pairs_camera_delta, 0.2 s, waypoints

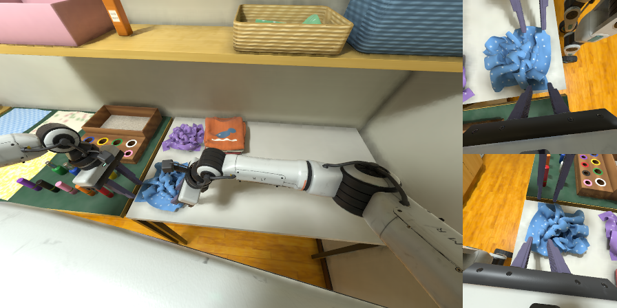R -188 142 537, -55 46 69, 11 -78 61, 38. L -349 124 554, 20 63 75, -11 78 -62, 41. Base. Head 14 52. Camera 1361, 0 -62 -79

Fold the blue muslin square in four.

R: position x=+0 y=+4 z=+8 rotation rx=+0.0 ry=-0.5 rz=-0.6 | L: position x=-1 y=+7 z=+6 rotation rx=+0.2 ry=+0.0 rz=+0.0 grip=-4 | base forward=+0 left=+0 turn_left=+0.0
